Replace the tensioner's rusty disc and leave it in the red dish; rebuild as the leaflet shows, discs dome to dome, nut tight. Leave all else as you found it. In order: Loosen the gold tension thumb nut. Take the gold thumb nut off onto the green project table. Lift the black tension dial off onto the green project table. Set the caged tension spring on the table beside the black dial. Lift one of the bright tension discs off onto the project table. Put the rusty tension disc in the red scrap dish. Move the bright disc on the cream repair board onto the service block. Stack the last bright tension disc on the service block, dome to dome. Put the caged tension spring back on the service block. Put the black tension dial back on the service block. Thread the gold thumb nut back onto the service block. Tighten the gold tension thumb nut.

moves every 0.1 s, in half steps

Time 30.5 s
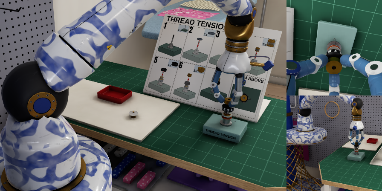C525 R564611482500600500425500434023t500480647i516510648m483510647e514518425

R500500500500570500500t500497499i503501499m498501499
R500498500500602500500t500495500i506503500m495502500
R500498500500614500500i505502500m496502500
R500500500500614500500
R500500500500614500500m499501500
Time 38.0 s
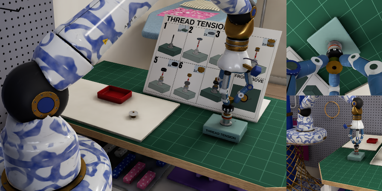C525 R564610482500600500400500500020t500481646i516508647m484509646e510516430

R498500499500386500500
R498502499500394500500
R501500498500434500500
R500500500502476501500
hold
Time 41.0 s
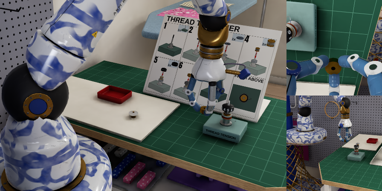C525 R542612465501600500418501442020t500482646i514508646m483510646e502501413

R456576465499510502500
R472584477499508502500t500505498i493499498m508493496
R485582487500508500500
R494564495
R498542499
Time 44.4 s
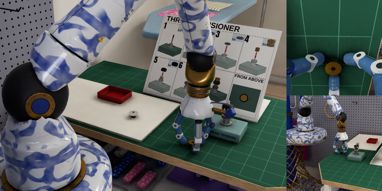C525 R537635461500600500415500448037t500473646i522514646m476514647e508508419

hold
hold
hold
R500470500t500496500i503502500m497502500
R500440500
R506418502
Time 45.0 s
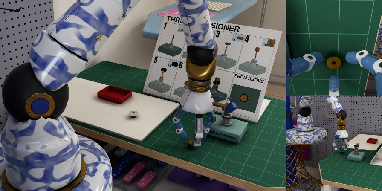C525 R537629461501600500415501448044t500469646i526515647m474515647e506505416

R514412511
R529414524
R544424535
R557440547
R565454553
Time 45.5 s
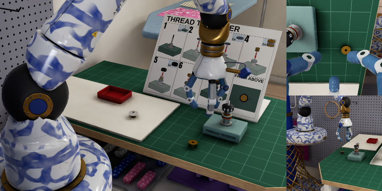C525 R546608468500600500415500448047t500468646i527516647m473516647e503502414

R570470557
R573486556500502500500
R564506552
R549518538
R526514522
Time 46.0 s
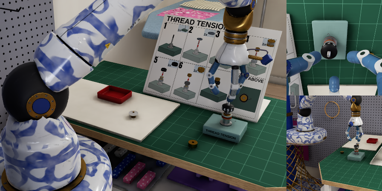C525 R563606481499600499414499448047t500468646i527516647m473516647e513515423

R510506507
hold
hold
R500518500
R500534500
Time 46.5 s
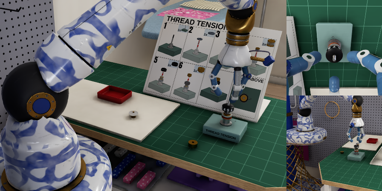C525 R564608482500600500414500448047t500468646i527516647m473516647e514517424

R500538500
R502532501
R500524500
R500518500
hold
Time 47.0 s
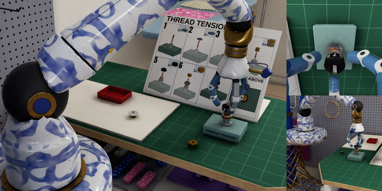C525 R564616482500600500414500448047t500468646i527516647m473516647e516520425

R500502500
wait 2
Rt500504500i496498500m505497500
hold
Rt500504500i496498500
Rt500504500i496497500m505497500
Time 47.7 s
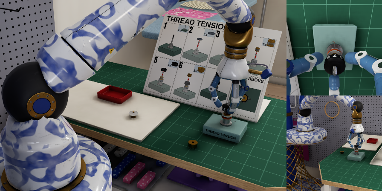C525 R564616482500600500414500448038t500472646i524514647m477513647e516520425

Rt500504500i496497500m505497500
Rt500504500i496497500m505497500
Rt500504501i495498500m501500500
Rt500504500i500500499
Rt500501499i496498498m505497498
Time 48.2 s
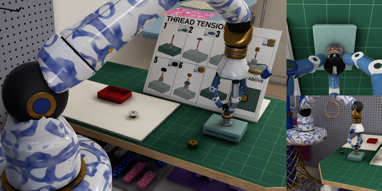C525 R564616482500600500414500448030t500477647i521512647m480512647e516520425

Rt500502498i494496497m508495497
R500496500i494497498
R500490500m506497497
R500482500m506497498
R500474500
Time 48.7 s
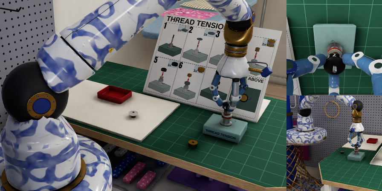C525 R564614482500600500414500448029t500477646i520511646m481511647e515519425

R500468500
R500464500
R500468500
R500482500
hold
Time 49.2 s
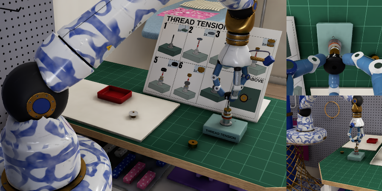C525 R564607482500600500414500448029t500477646i520511646m481511647e514517424

hold
R466492502
R432484505t500503499
R412490505500498500500m507497497
R408510504
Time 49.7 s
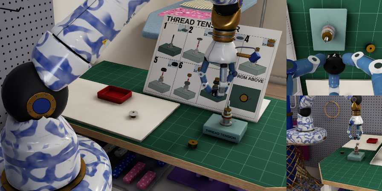C525 R552605483501600500415501448029t500477646i520511646m481511647e508510423

R409532505t500504499i494497498
R414546506
R426562505499498502500
R442574505
R463582503502498501500
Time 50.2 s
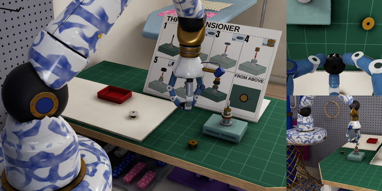C525 R532618484500600499415500447029t500477646i521511647m481511647e503507426

R480582500
R490564500
R497544500
R500528500
R500520500
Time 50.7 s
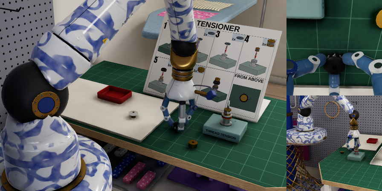C525 R529634484500600500416500446029t500477646i521511647m481511647e506513431

hold
R501502498
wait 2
Rt500503499i495499498m505498498
Rt500501500i498500500m502499500
Rt500499500i501500500m499500500
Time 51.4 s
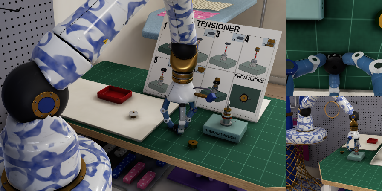C525 R529635484500600500416500446030t500477647i521511647m481511647e507514431

Rt500499500i501500500m499501500
Rt500498500i502501500m498501500
Rt500497500i502502500m498501500
Rt500497500i503502500m497502500
Rm497502500
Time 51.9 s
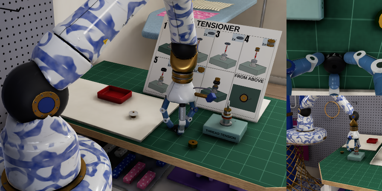C525 R529635484500600500416500446037t500473647i524513647m478513647e507514432

hold
hold
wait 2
R500468500
R500436500
R508414499m499501500
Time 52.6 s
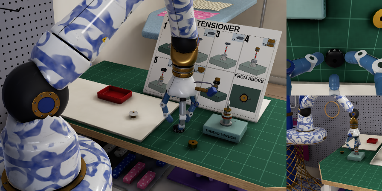C525 R529628484500600501416500446039t500473647i525513647m477514647e505511429

R520410500i499500500
R538414498m499500500
R558424495499502502500i499501500
R575440496
R584456494
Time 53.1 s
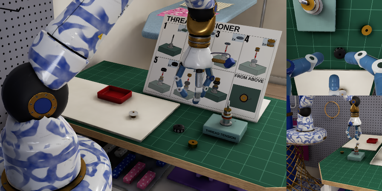C525 R541608484500600500415500447039t500473647i524514647m476514647e504506422

R592472493
R595486493500502500500
R582504493
R562516496500502497500
R534514498
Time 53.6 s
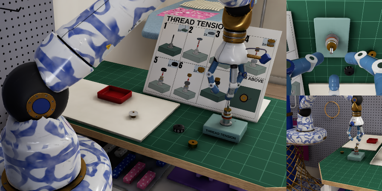C525 R562606482499600500415499448039t500473647i524514647m475514647e513516423

R513506499
hold
hold
R499514502
R500528500
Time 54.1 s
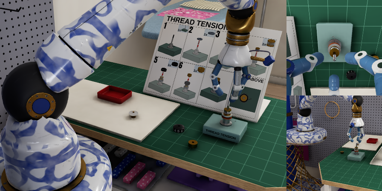C525 R564607482500600500414500448039t500473647i524514647m475514647e514517424

R500540500
R500544500
R500538500
R500528500
R500518500
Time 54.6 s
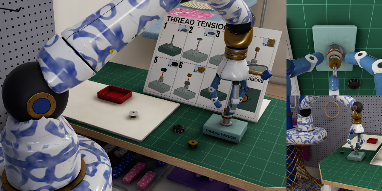C525 R564617482500600500414500448039t500473647i524514647m475514647e516521425

R500514500
R500508500
hold
hold
Rt500503500i497498500m503498500
Rt500505500i496497500m505497500
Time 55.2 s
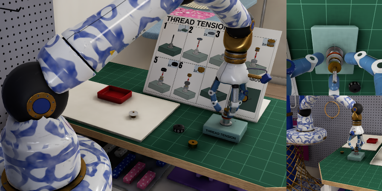C525 R564619482500600500414500448036t500474647i523513647m477513647e517522425

Rt500505500i496497500m505497500
Rt500505500i495497500m505497500
Rt500505500i495497500m505497500
Rt500505500i495497500m505497500
Rt500505500i495497500m506497500
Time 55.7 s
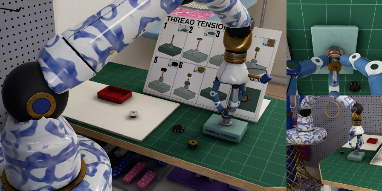C525 R564619482500600500414500448020t500482647i516509647m484509647e517522425

Rt500505500i495497500m506497500
Rt500505500i499499499m501500499
Rt500502499i496498498m505497497
R500500500t500504497i493496496m508496495
R500494500m508495496
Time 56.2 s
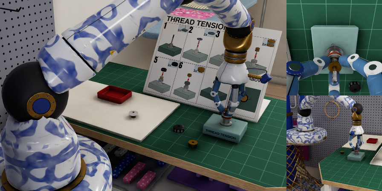C525 R564619482500600500414500448016t500485646i514508647m486508647e517522425

R500486500
R500478500m507496497
R500472500
R500466500
R500462500
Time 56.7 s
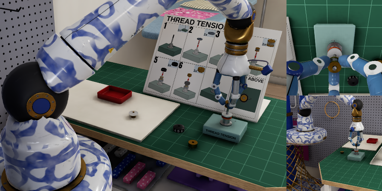C525 R564612482500600500414500448016t500484646i514508647m486508647e515519425

R500460500
R498464499
R500476500
hold
R500500500
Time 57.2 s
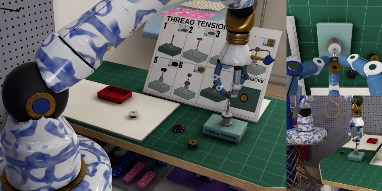C525 R564606482500600500414500448016t500484646i514508647m486508647e514517424

hold
R495498504
R470490520
R439486539500498500500
R418502554
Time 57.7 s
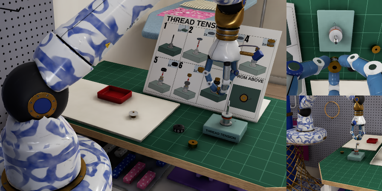C525 R555604488501600500415501448016t500484646i514508647m486508647e511514425

R414526556
R424552553
R435572544500498500500
R455590531
R473596517502498501500
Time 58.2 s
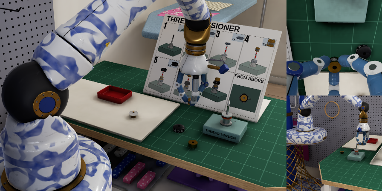C525 R539622499500600499415500447016t500484646i514508647m486508647e507518435

R487580508e508534526
R496558502
R500538500
R501524498
R501512498
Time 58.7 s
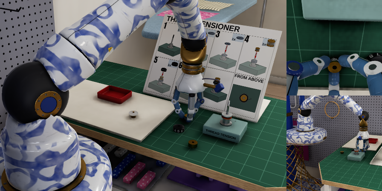C525 R537635500500600500416500446016t500484646i514508647m486508647e509524439

hold
R500500500
hold
Rt500503499i494498498m505498498
Rt500501499i498499499m502499499
Rt500499500i501500500m499500500
Rt500499500i501501500m499501500
Rt500498500i502501500m498501500
Rt500497500i502501500m498501500
Rt500494500i505503500m495503500
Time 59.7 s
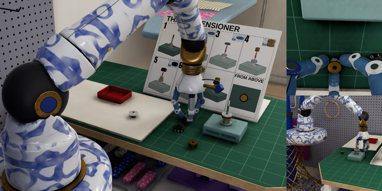C525 R537635500500600500416500446022t500481646i517509647m483509647e510524439

Rt500491500i508505500m492505500
hold
hold
hold
hold
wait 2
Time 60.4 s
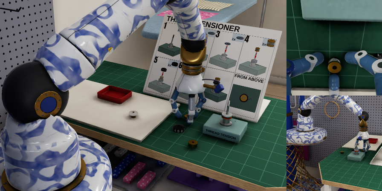C525 R537635500500600500416500446039t500473646i525514647m476514647e510524439

R500462500t500498501i501501500m498501500
R501424498
R512402491t500498500
R525400483
R545408469499502502500
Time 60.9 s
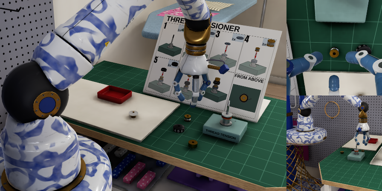C525 R540617498500600501416501446043t500471647i525515647m474515647e507516434

R561422458
R578446448
R584468443500502500500
R578496448
R562512459
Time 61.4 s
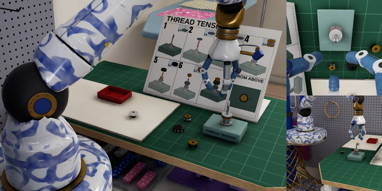C525 R559604485500600501415500448043t500470646i526515647m474515647e511515425

R535514476
R512506491498502499500
hold
hold
hold
